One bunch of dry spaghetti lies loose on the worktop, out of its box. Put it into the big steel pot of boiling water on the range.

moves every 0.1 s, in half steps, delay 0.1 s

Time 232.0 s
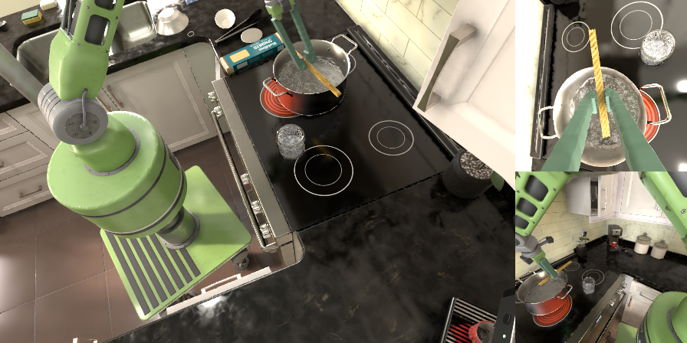C561 R514693466536592483418522448015e424565426

R476502597520492513500
R482506577529492517500
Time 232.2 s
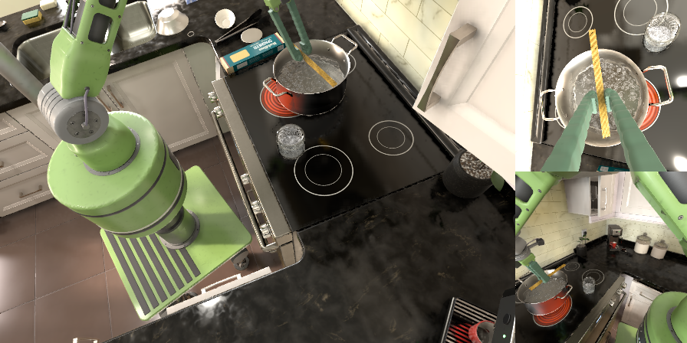C561 R511693477532594490418522447015e424567428

R488514557531494521500
R495520535533496522500
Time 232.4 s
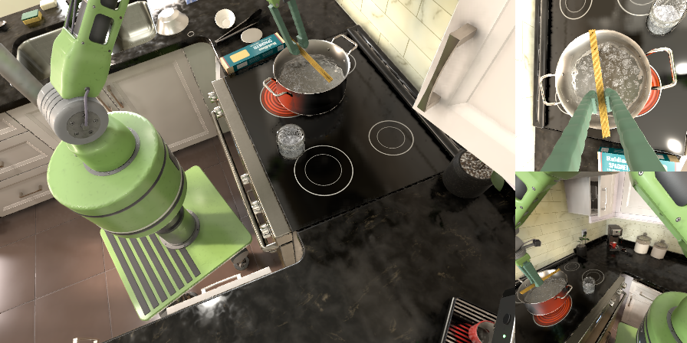C561 R509695484525597501418521447015e426567427

R502526518533496522500
R508534503533498522500
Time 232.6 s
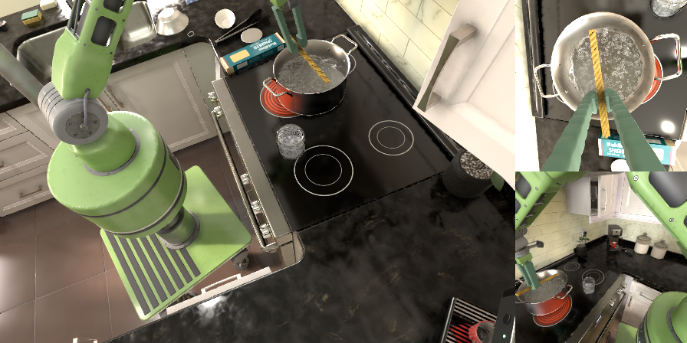C561 R509698487516598512417520448015e430569424

R513540492533500522500
R518546483531500521500
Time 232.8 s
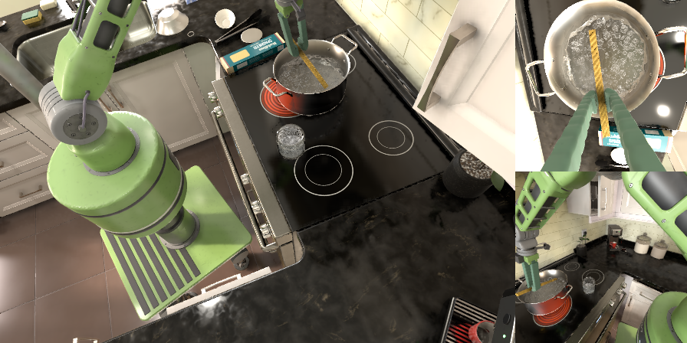C561 R510702486508597524415519451015e435571421

R518546476528500519500
R517538478520500513500
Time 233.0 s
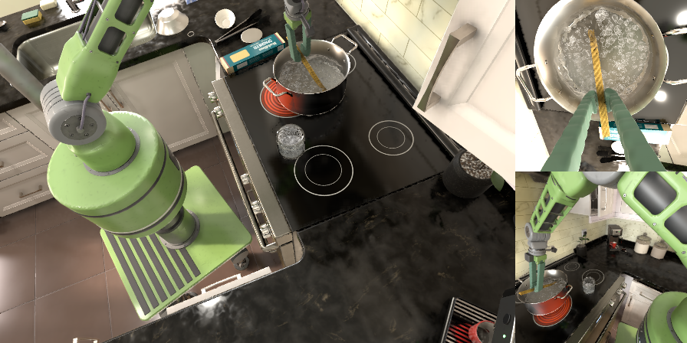C561 R512707484501594534414518453015e441575416

R512530482510500507500
R507520490
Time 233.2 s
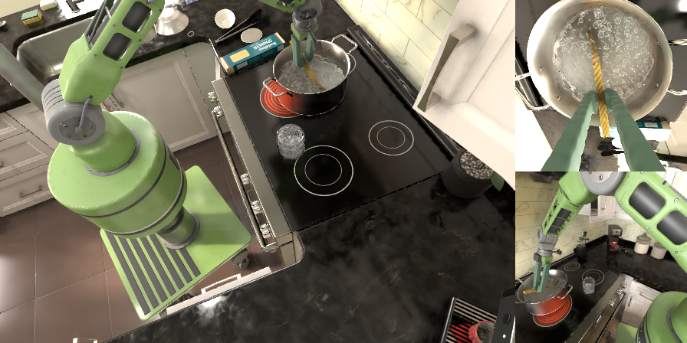C561 R513711482498592538413517453015e445578414

R504512493
hold
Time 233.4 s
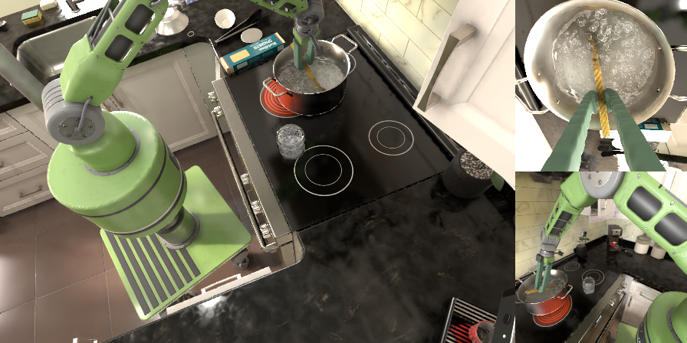C561 R514712481498592538413518453015e446579414

hold
R500500500
